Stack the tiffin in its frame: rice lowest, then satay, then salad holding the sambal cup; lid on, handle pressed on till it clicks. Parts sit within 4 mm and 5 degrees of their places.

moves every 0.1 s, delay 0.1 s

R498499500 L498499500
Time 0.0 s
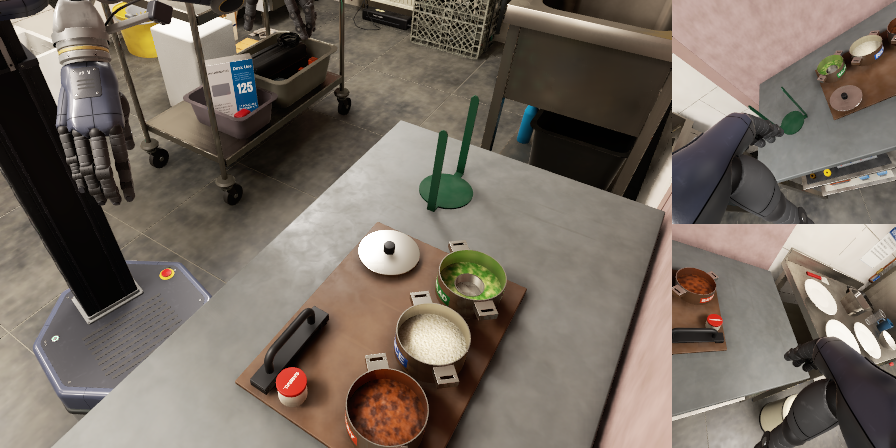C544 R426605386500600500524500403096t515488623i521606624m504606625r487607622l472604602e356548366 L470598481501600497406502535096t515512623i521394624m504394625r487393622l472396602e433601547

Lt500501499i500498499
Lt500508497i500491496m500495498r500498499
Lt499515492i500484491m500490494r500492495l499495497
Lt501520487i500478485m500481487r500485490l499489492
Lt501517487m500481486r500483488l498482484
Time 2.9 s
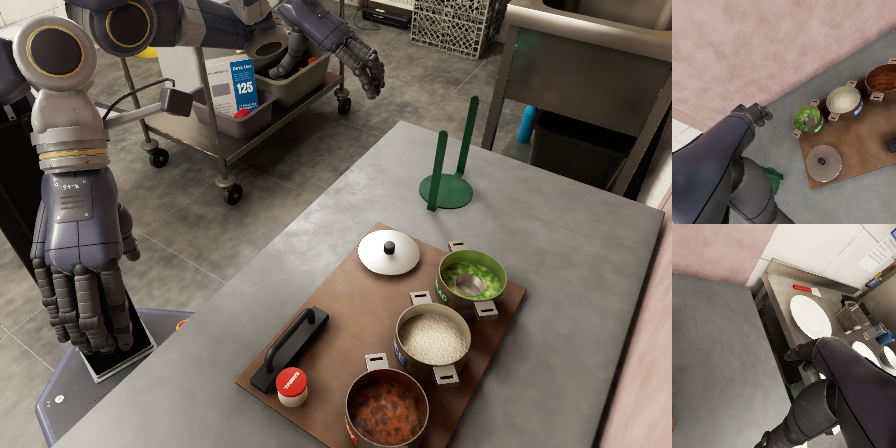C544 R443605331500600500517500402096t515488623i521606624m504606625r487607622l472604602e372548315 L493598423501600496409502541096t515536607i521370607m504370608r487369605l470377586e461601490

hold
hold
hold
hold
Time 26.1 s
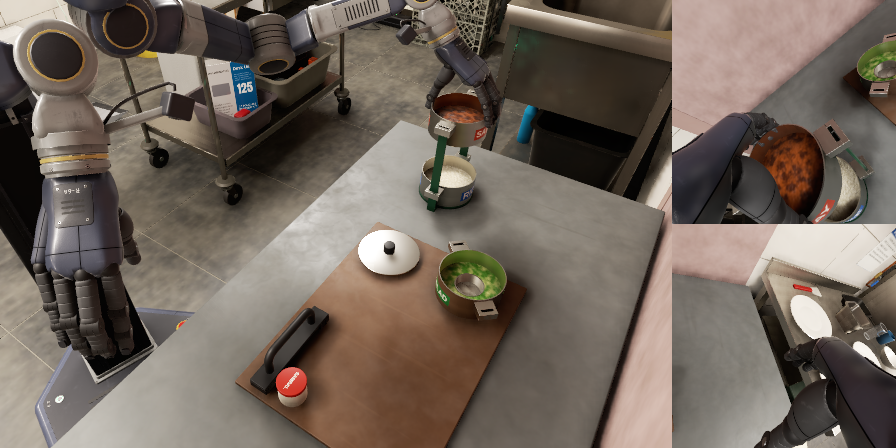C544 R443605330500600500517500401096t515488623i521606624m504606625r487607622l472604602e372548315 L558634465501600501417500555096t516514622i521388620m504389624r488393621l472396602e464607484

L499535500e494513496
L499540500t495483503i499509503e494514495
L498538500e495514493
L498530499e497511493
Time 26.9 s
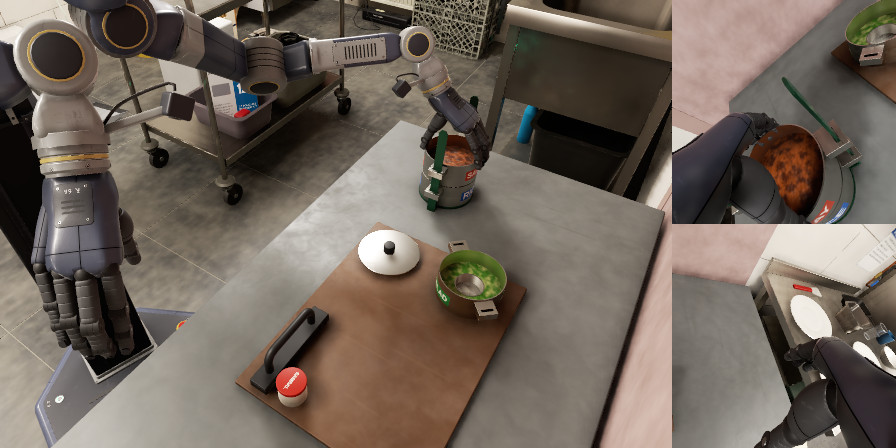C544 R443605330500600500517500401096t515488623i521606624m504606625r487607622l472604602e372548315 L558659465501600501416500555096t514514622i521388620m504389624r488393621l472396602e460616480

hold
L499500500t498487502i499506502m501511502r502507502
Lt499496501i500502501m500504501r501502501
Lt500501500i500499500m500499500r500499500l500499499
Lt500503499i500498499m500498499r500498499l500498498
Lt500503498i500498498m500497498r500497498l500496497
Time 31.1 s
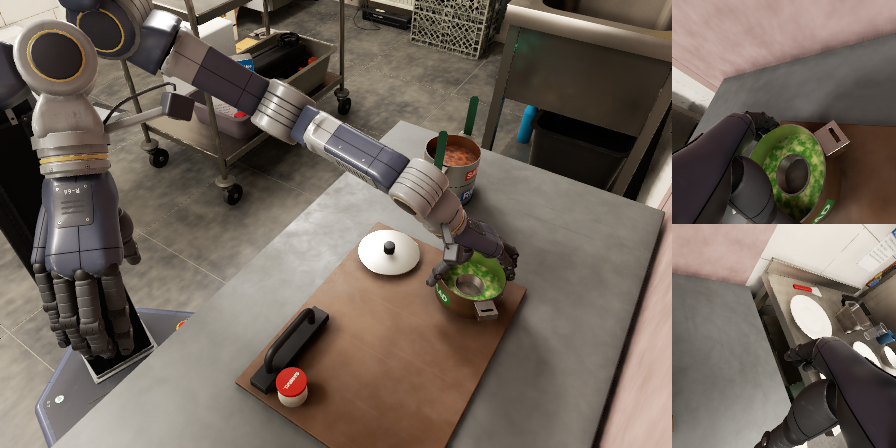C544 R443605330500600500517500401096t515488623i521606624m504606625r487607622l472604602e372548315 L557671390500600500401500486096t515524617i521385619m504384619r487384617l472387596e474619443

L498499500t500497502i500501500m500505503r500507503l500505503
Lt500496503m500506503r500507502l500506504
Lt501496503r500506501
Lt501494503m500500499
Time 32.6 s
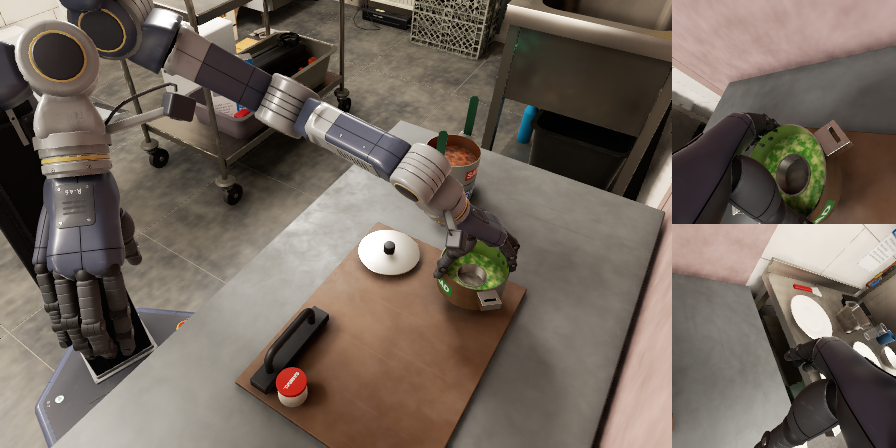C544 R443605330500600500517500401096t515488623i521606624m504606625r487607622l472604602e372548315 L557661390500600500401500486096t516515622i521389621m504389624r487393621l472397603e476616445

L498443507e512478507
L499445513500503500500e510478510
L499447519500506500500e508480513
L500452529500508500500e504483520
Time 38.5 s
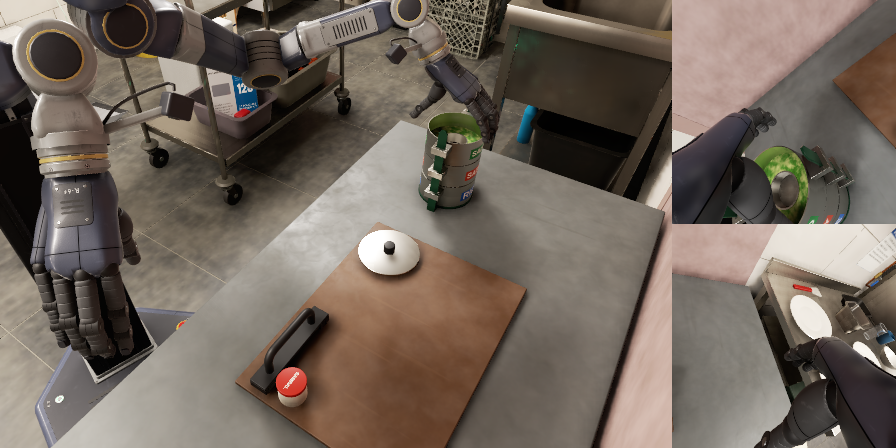C544 R443605330500600500517500401096t515488623i521606624m504606625r487607622l472604602e372548315 L552637455501600503415499553096t515529613i521378613m504377615r487377611l471381591e461614482

L493497491
hold
hold
hold
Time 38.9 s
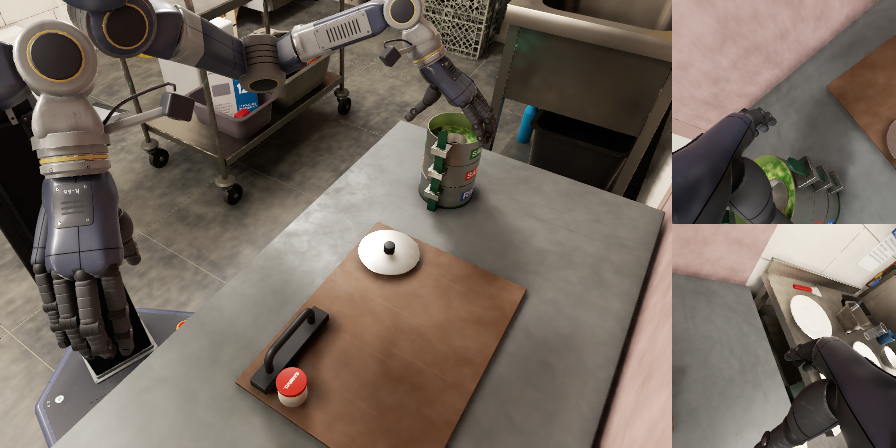C544 R443605330500600500517500401096t515488623i521606624m504606625r487607622l472604602e372548315 L550636452500600502415499553096t515529613i521378613m504377615r487377611l471381591e460615481

hold
Lt500498502i501502503m500501501r500502501
Lt500494505i502507506m501505504r500520506l500508507
Lt501489507i503512508m502511507r501563496l503539516
Lt500486507i502513507m502514508r502576470l506571499
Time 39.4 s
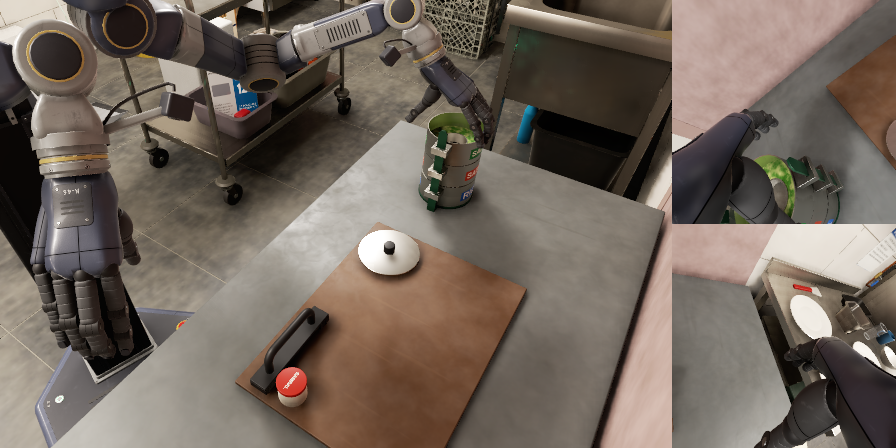C544 R443605330500600500517500401096t515488623i521606624m504606625r487607622l472604602e372548315 L550636452500600502415499553096t515525616i522382618m504380617r487390615l471386595e460615481

Lt501489505i501510505m502512506r502556452l507569466
Lr502522463l505539457
Lt500497501l501508471
Lr501500496l500500491
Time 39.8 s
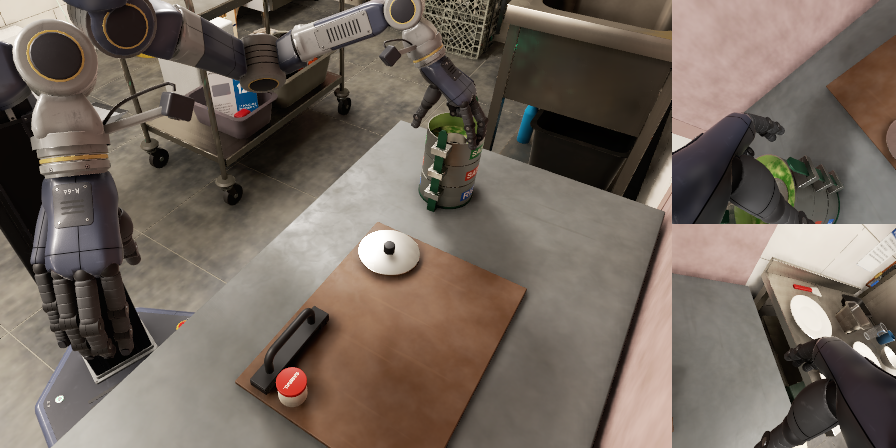C544 R443605330500600500517500401096t515488623i521606624m504606625r487607622l472604602e372548315 L550636452500600502415499553096t516512623i524393624m507394625r490460571l478462567e460615481

Lt499500500r500500498
Lr500500496l501500497
Lr500500498l501500498
Lr500500498
Lr500500499l500500499
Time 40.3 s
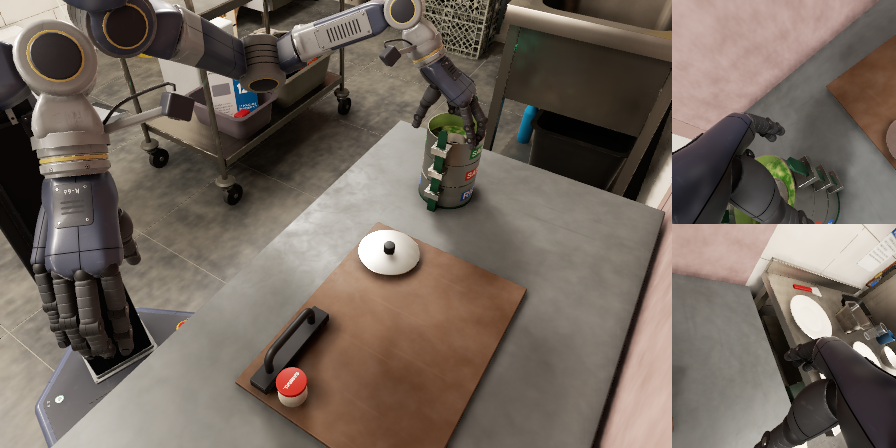C544 R443605330500600500517500401096t515488623i521606624m504606625r487607622l472604602e372548315 L550636452500600502415499553096t515512623i524394624m507394625r490460567l479461561e460615481

hold
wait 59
L494491493500503500500t500494501i500505501m500504500
L489486485499506500500t500483501i500515501m500512500
L481491472499510500500t500483501i500515501m500513500
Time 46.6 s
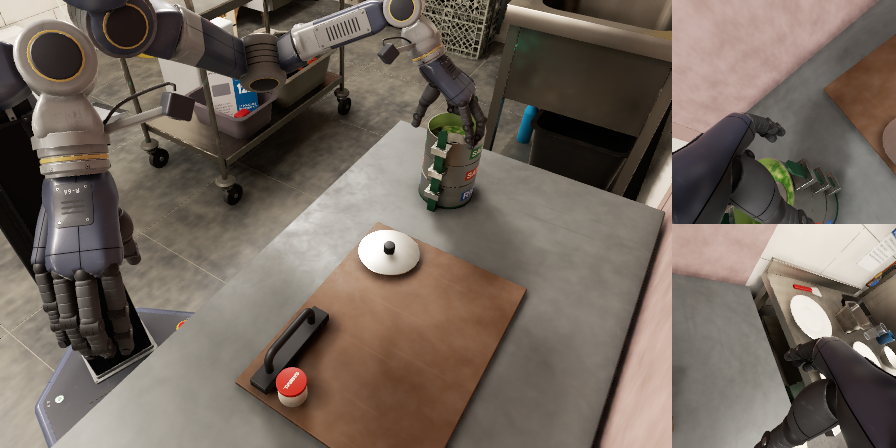C544 R443605330500600500517500401096t515488623i521606624m504606625r487607622l472604602e372548315 L548634450500600502417499556096t515509623i524397625m507396625r490460566l479461560e460615481

L474500462499513500500t500493500i500512500m500513500
L471506457498515500500t500496500i500505500m500506500e494513493
L471509457498515500500t500497500i500501500m500501500e494512493
L471511458499515500500t500498500i500501500m500502500e495513491
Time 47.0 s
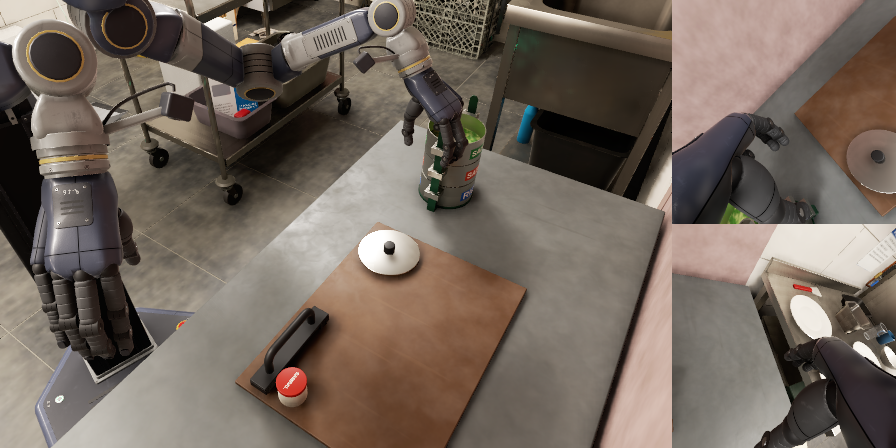C544 R443605330500600500517500401096t515488623i521606624m504606625r487607622l472604602e372548315 L539634436501600500428500569071t515497624i524412625m507410625r490460566l479461560e459619479

L471511457499515500500e496513489
L471511457498516500500e497512488
L471511457498516500500e497511488
L471511457498515500500e499510487
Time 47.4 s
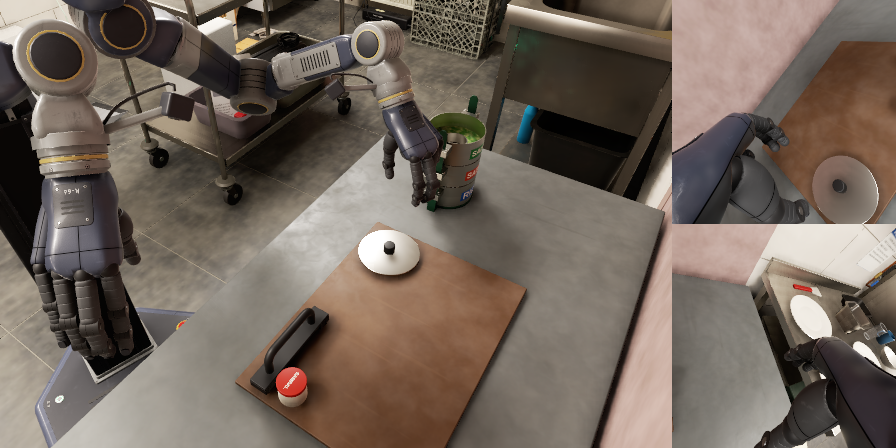C544 R443605330500600500517500401096t515488623i521606624m504606625r487607622l472604602e372548315 L527639417501600498446502584067t515494624i523413625m507412625r490460566l479461560e457624475

L471511457498515500500e500508486
L471511457498515500500e501507486
L471510457498515499500
L471511458498515500500
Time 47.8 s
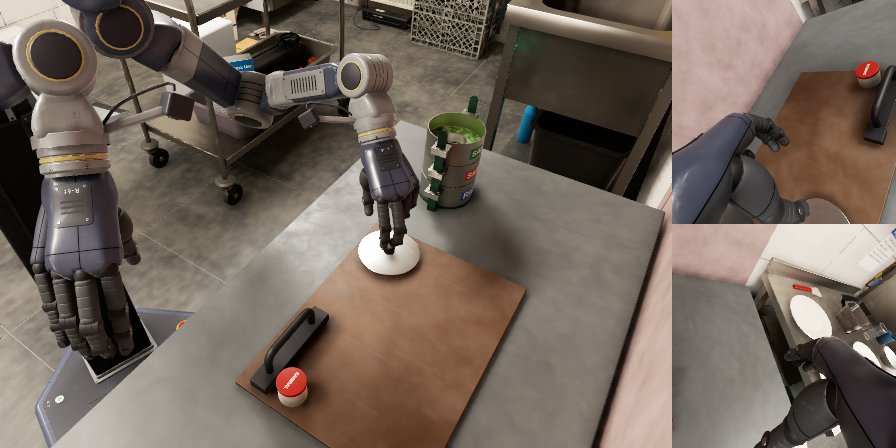C544 R443605330500600500517500401096t515488623i521606624m504606625r487607622l472604602e372548315 L514645395500600495469504595067t515494624i523413625m507412625r490460566l479461560e456628469

L471511458498515500500
L471511457499515500500
L472511457499515499500e509499482
L472511457498515499500e510498482
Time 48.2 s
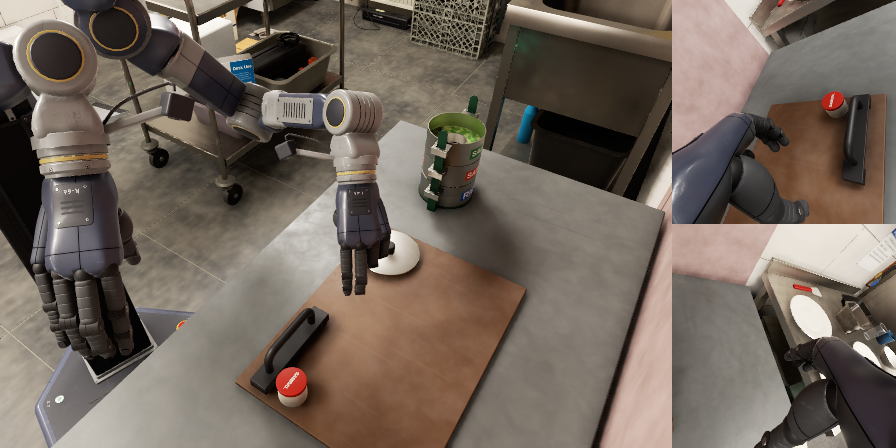C544 R443605330500600500517500401096t515488623i521606624m504606625r487607622l472604602e372548315 L503649378499600494489506599067t515494624i523413625m507412625r490460566l479461560e458630461

L471510458498515500500
L471511458498515500500
L472512458498515500500
L473515459498514500500
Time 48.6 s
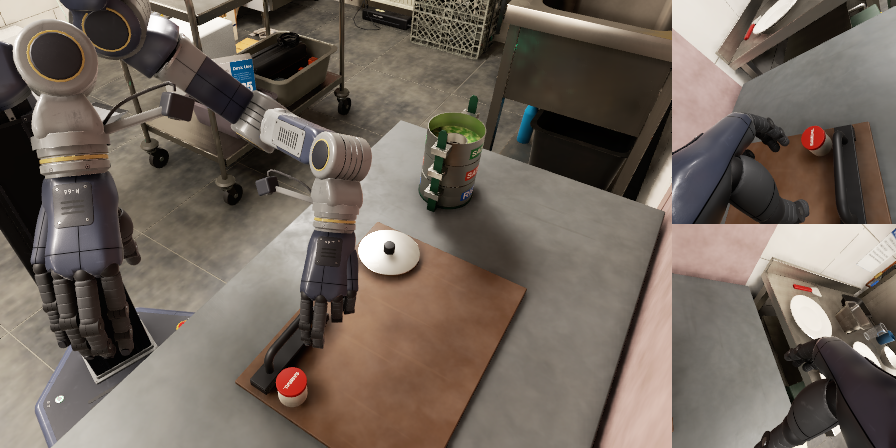C544 R443605330500600500517500401096t515488623i521606624m504606625r487607622l472604602e372548315 L490656357498600492515508599067t515494624i523413625m507412625r490460566l479461560e463630452

L475518464498513499500
L482519475498509499500
L490517487499504500500e500500491
L495510496499502500500
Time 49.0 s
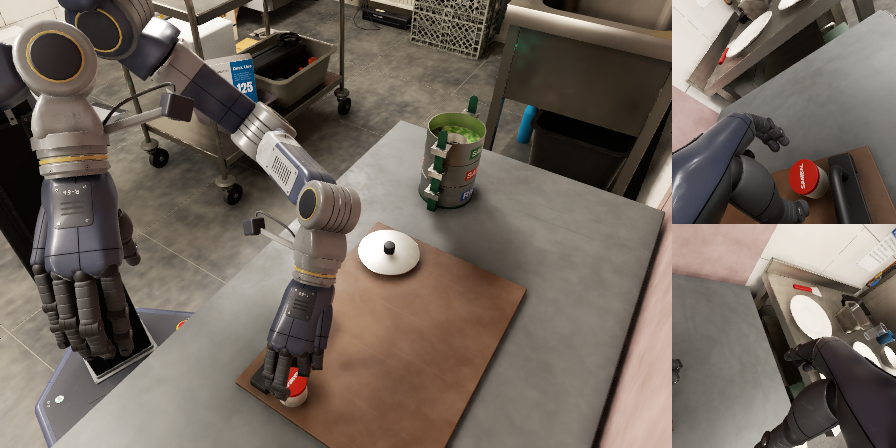C544 R443605330500600500517500401096t515488623i521606624m504606625r487607622l472604602e372548315 L482664343497599491531510595067t515494624i523413625m507412625r490460566l479461560e464630441

hold
hold
L499499500
L499500500t500494500i500505500m500504500
L500507501m500505500
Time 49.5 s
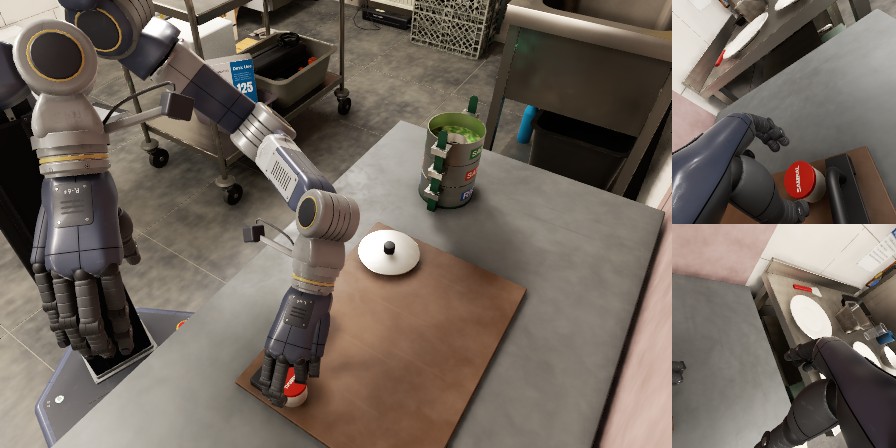C544 R443605330500600500517500401096t515488623i521606624m504606625r487607622l472604602e372548315 L481665342497599490532511594067t515494624i523413625m507412625r490460566l479461560e464630441

L500513502t500494500i500505500m500505500
L499515502t499495500i500505500m500505500
L499513501t499495500i500505500m500505500
L499508500i500505500m500505500
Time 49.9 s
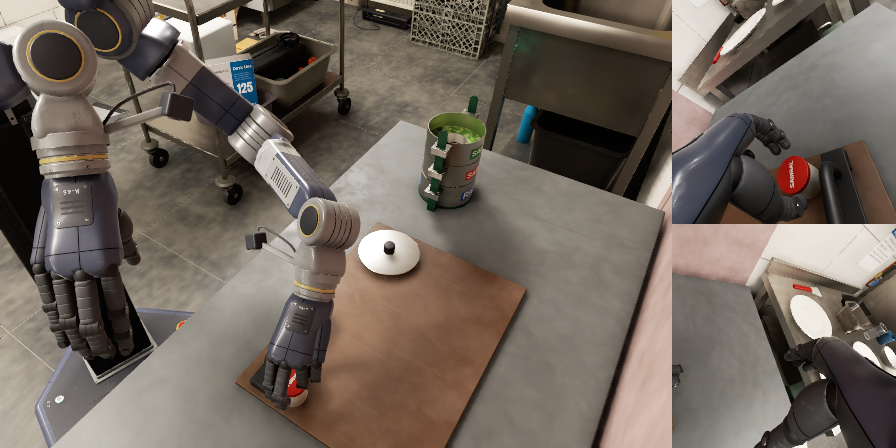C544 R443605330500600500517500401096t515488623i521606624m504606625r487607622l472604602e372548315 L481670343496599490532511594055t515488624i523419625m507418625r490460566l479461560e463631441

Lt500496500i500505500m500505500
Lt500496500i500505500m500504500
Lt500496500i500505500m500504500
Lt500501500i500505500m500504500
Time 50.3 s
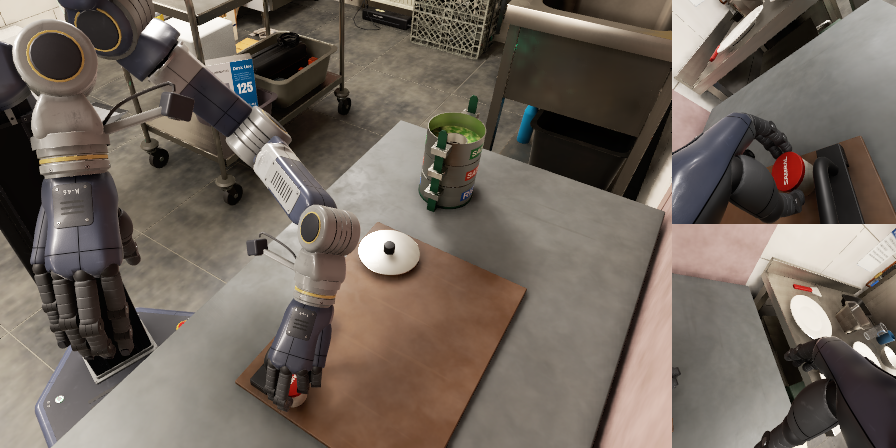C544 R443605330500600500517500401096t515488623i521606624m504606625r487607622l472604602e372548315 L481672343496599490532511594045t515484624i523424625m506423625r490460566l479461560e462632441

Li500499500m500504500
Lt501496500i500501500m500501500
Lt501486498i500504499m500502499r500500498l500500498
Lt502478496i499509498m500506498r500500497l501500497
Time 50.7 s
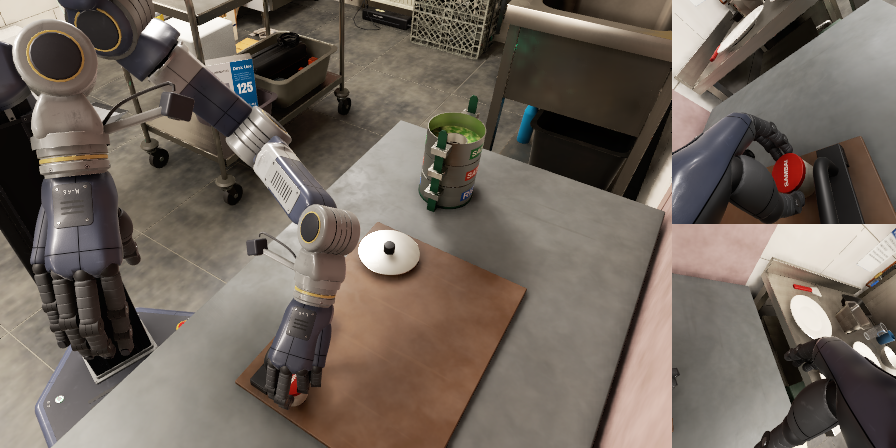C544 R443605330500600500517500401096t515488623i521606624m504606625r487607622l472604602e372548315 L481672343497599490532511594043t515484624i524426625m506427625r490460566l479461560e462632441

L499497501i499510498m499508498r500500497
L498487501t501480496i499512498m499510497r500500497l501499497
L499473500r500500497
L499460501m500510497r500500497l500500498
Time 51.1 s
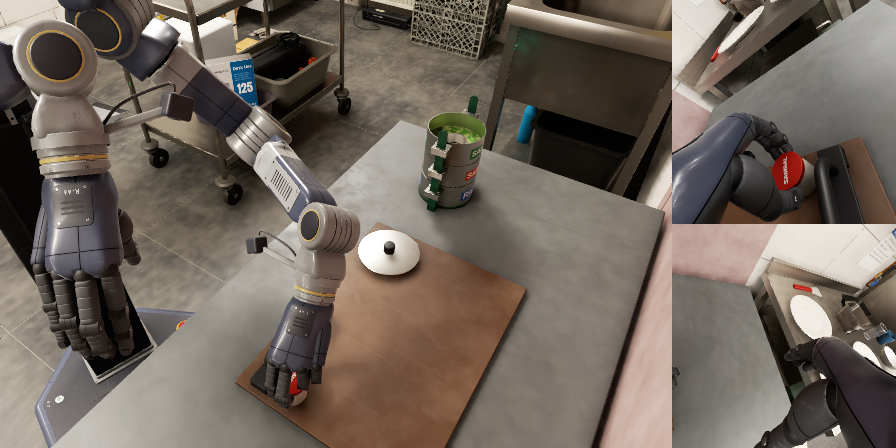C544 R443605330500600500517500401096t515488623i521606624m504606625r487607622l472604602e372548315 L481670343496599490532511594039t515480624i524427625m506426625r490460563l479461557e462631441

L499451502500499500500r500500497l500500498e518483499
L501447503
L502448506500498500500r500499497l500499498
L504449510500497500500
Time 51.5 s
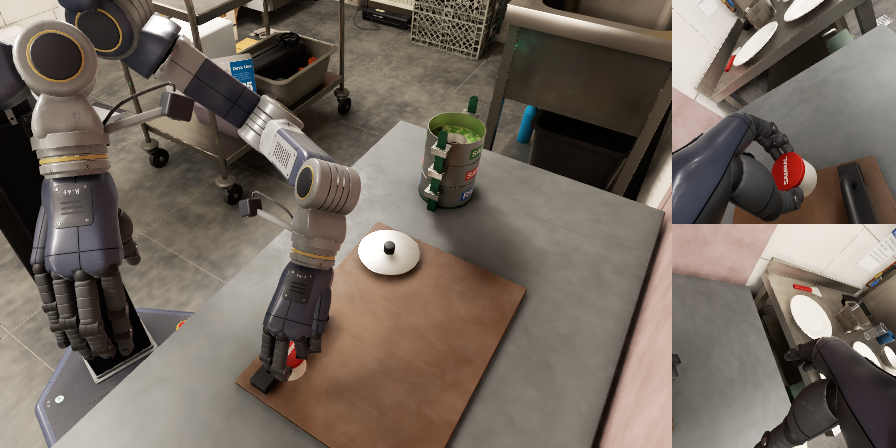C544 R443605330500600500517500401096t515488623i521606624m504606625r487607622l472604602e372548315 L482651344497599490531511594039t515481624i524428626m506427625r490460560l479460554e469625441

L508450515501495500500
L513456523501493500500r500499498l500499498e513482512
L518464531500490500500e508486519
L523478538500488500500e500495525
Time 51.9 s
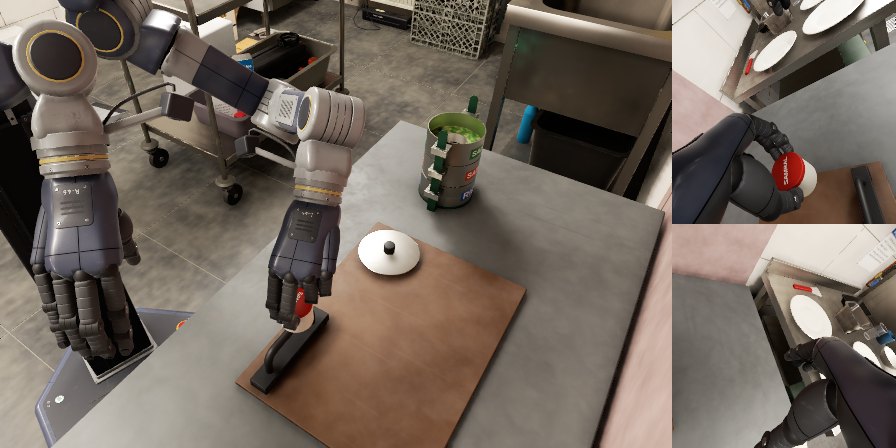C544 R443605330500600500517500401096t515488623i521606624m504606625r487607622l472604602e372548315 L486630350498599490524510597039t515481624i524428626m506427625r490459557l478459552e475618444

L525489542500487501500r499498499e494502528
L527495544500486501500e490505528
L527497544500485500500e489505526
L527497544501485500500e489504525
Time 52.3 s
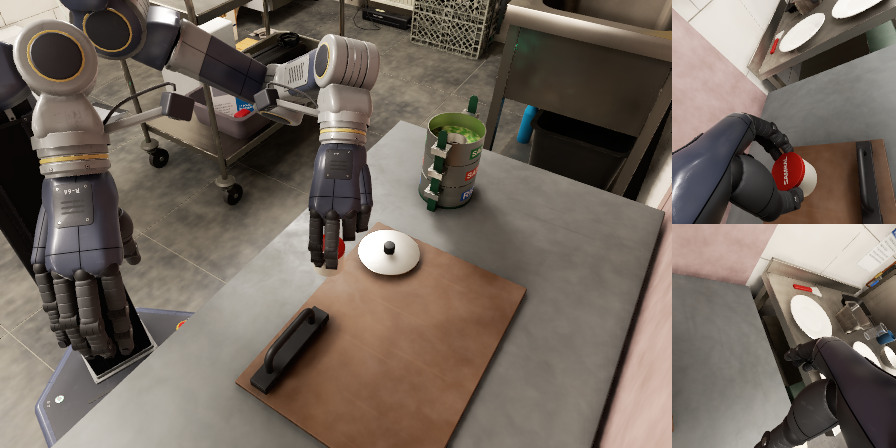C544 R443605330500600500517500401096t515488623i521606624m504606625r487607622l472604602e372548315 L496624366499599489507511599039t515481624i524428626m506427625r490458556l478458551e472618456

L526497544501486500500e489502523
L527496544500486499500e489501521
L527497545500485499500e490500519
L526497545501485500500e491499517
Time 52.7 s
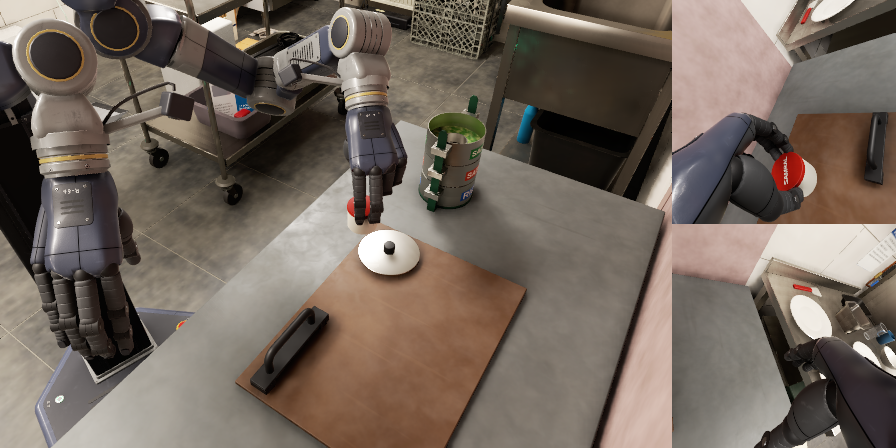C544 R443605330500600500517500401096t515488623i521606624m504606625r487607622l472604602e372548315 L510622388502599489482511598039t515481624i524428626m506427625r490457556l478458551e467619467

L527497544501486500500e493498515
L527496544500486500500e494497514
L527496544500485500500e494496514
L527496544501485500500e495494513
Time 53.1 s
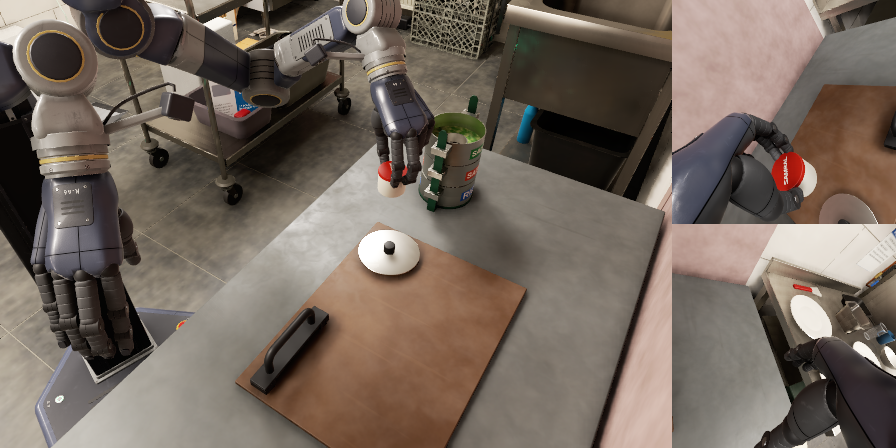C544 R443605330500600500517500401096t515488623i521606624m504606625r487607622l472604602e372548315 L522622407504599490461511591039t515481624i524428626m506427625r490457556l478458551e463619474

L527496544501485499500e497493512
L526496544500486499500e497493511
L526497544500486500500e499492509
L527496544500485500500e501491508
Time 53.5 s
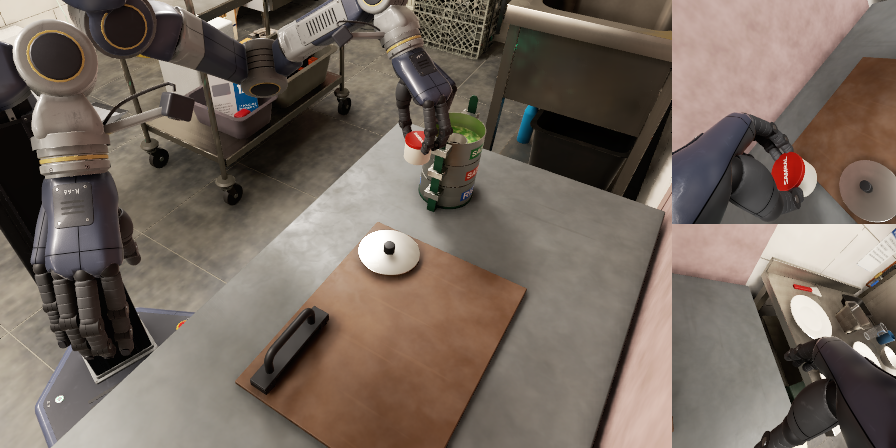C544 R443605330500600500517500401096t515488623i521606624m504606625r487607622l472604602e372548315 L534620427506599491441510580039t515481624i524428626m506427625r490457556l478458551e461616480

L527497544500485499500e502490508
L527497545501485499500
L526498544501485499500
L524505541500484500500
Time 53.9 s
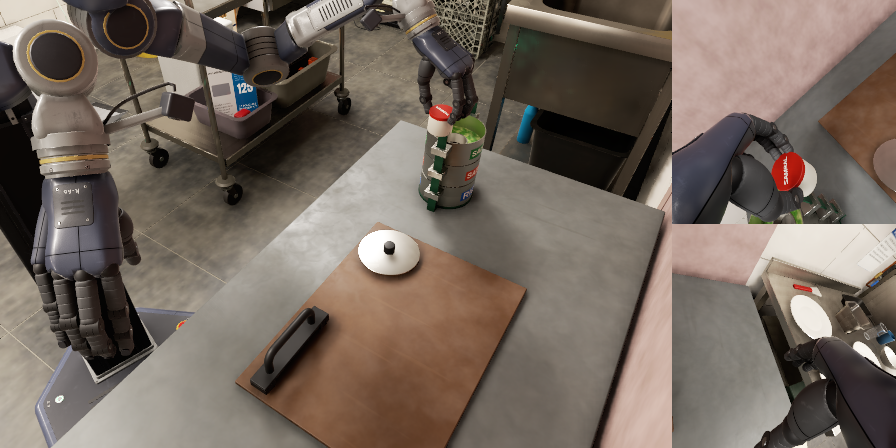C544 R443605330500600500517500401096t515488623i521606624m504606625r487607622l472604602e372548315 L546620447507599493425510565039t515481624i524428626m506427625r490457556l478458551e461612483

L522514536500483500500
L517526527501483499500
L511534518501483499500e490515498
L504532510500487499500e490515497
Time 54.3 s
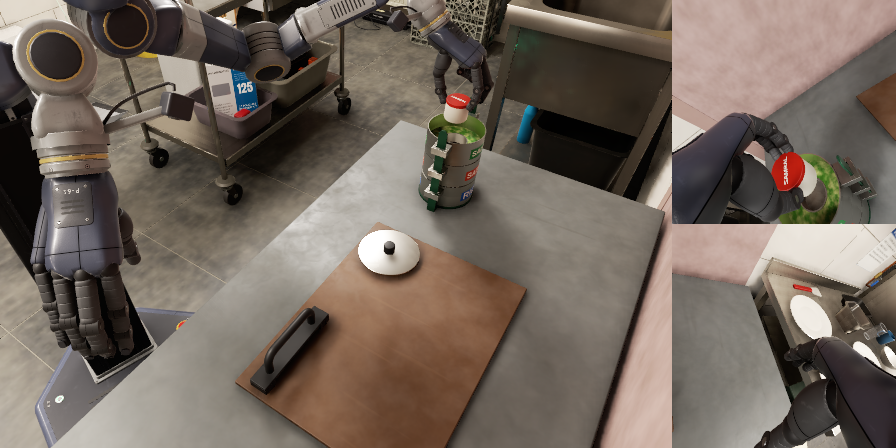C544 R443605330500600500517500401096t515488623i521606624m504606625r487607622l472604602e372548315 L556624461508599495413510548039t515481624i524428626m506427625r490457556l478458551e461612483

L500524504500492499500e492513496
L499513500500496500500
hold
hold
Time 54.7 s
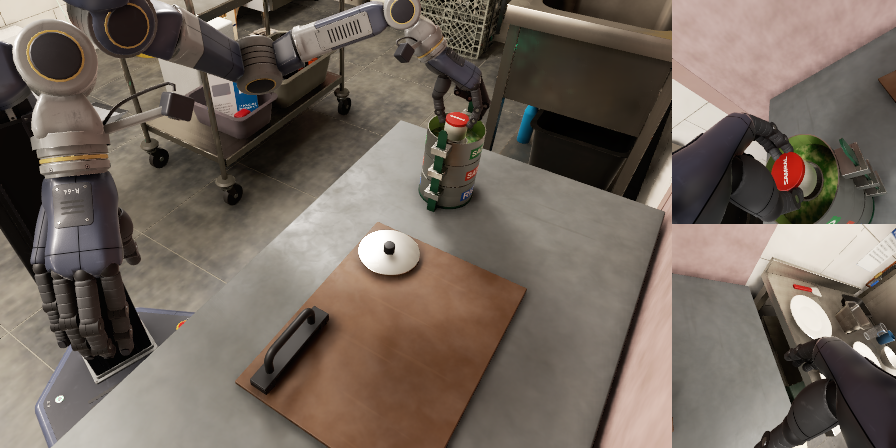C544 R443605330500600500517500401096t515488623i521606624m504606625r487607622l472604602e372548315 L558637465509599496406510532039t515481624i524428626m506427625r490457556l478458551e458617482

L498498499501500499500i498512498m501509498
hold
L498499500
hold
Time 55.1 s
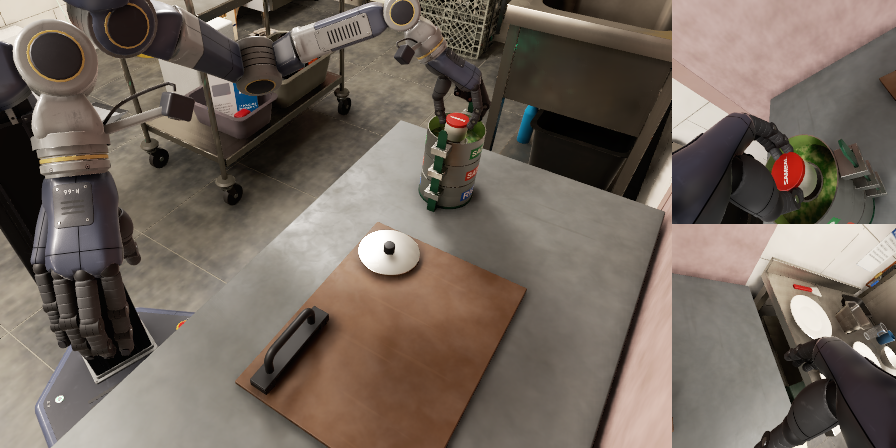C544 R443605330500600500517500401096t515488623i521606624m504606625r487607622l472604602e372548315 L558637465510599497406510532039t515481624i524428626m507427625r490457556l478458551e457617482

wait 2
L499499501
hold
L499499500
hold
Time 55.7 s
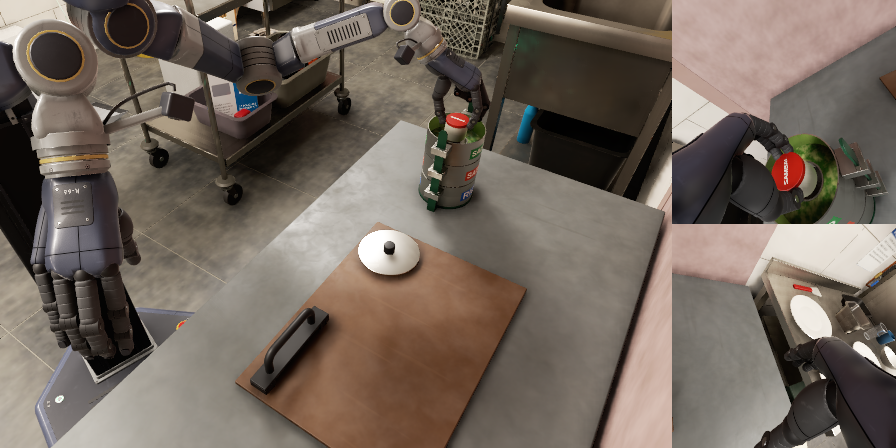C544 R443605330500600500517500401096t515488623i521606624m504606625r487607622l472604602e372548315 L558637465510599497406510532039t515481624i524428626m507427625r490457556l478458551e457617482

hold
L498499500499500500500
L499500501
L499501501498500500500
L499501500
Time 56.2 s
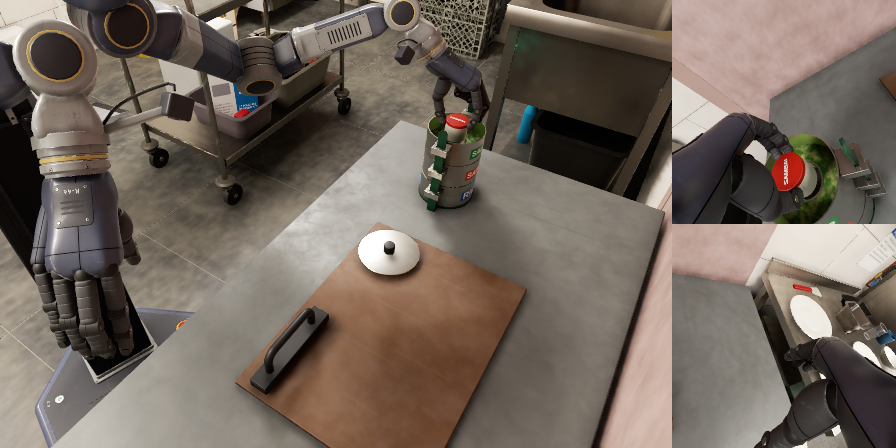C544 R443605330500600500517500401096t515488623i521606624m504606625r487607622l472604602e372548315 L558638465510599496406511532039t515481624i524428626m507427625r490457556l478458551e457617482

L499502500
L499503500
L498504500
L498504500
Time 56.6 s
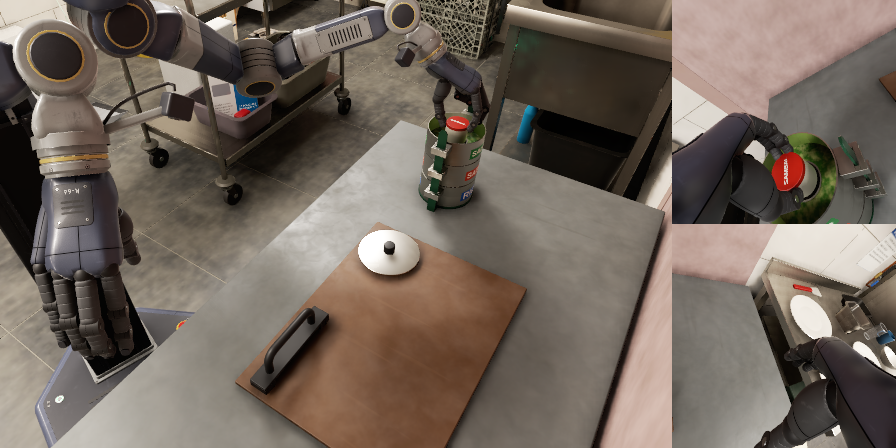C544 R443605330500600500517500401096t515488623i521606624m504606625r487607622l472604602e372548315 L559640465510599495406511531039t515481624i524428626m507427625r490457556l478458551e457618482

L498503500
L499503500
L499504500t503480496i498512497m499509497
L499504500
